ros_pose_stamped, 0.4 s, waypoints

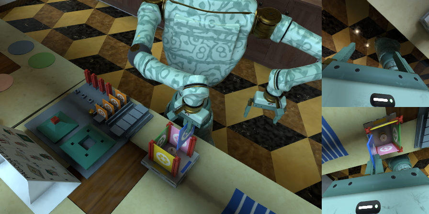R 536 11 278, -2 0 -100, -45 -89 0, 3. L 349 297 217, -1 -1 -100, 0 -100 1, 110. Base. Camera 1108 12 1009, -66 -12 -74, -23 97 5
right_pose: {position: {x: 0.5359, y: 0.0114, z: 0.2785}, orientation: {x: -0.972, y: 0.234, z: 0.009, w: 0.000}}
right_gripper: {position: 0.0029}
left_pose: {position: {x: 0.3486, y: 0.2967, z: 0.2172}, orientation: {x: 1.000, y: 0.000, z: -0.005, w: 0.004}}
left_gripper: {position: 0.1100}
base: {forward: 0.0000, left: 0.0000, turn_left: 0.000}

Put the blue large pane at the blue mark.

right_pose: {position: {x: 0.5426, y: 0.0200, z: 0.2694}, orientation: {x: -0.978, y: 0.208, z: 0.003, w: 0.002}}
right_gripper: {position: 0.0000}
left_pose: {position: {x: 0.3484, y: 0.2963, z: 0.2174}, orientation: {x: 1.000, y: 0.000, z: -0.004, w: 0.004}}
